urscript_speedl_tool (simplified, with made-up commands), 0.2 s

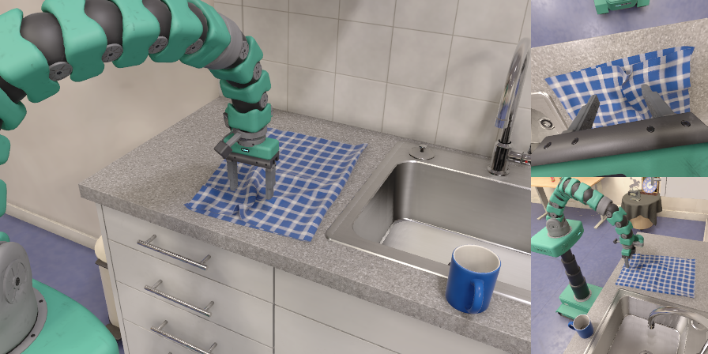R -35 647 1033, 0 100 1, -91 0 42, 75. Camera 713, 0 51 86, 100 1 0

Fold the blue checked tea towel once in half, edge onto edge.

speedl(in_tool([-0.038, -0.014, 0.075, 0.02, -0.05, 0.00]), a=5)
rq_move(82)
